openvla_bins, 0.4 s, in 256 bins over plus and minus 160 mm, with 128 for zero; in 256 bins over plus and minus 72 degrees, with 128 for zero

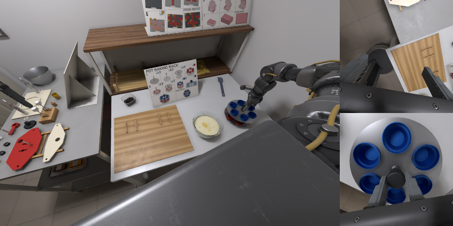R 525 -41 804, 1 58 81, 45 -73 52, 34. L -449 20 313, 0 58 81, 31 -77 55, 110. Base. Head -26 54. Camera 1508, 0 -58 -81

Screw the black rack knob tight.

128 128 128 128 176 195 0 128 128 128 128 128 128 255 128 128 128 128 128
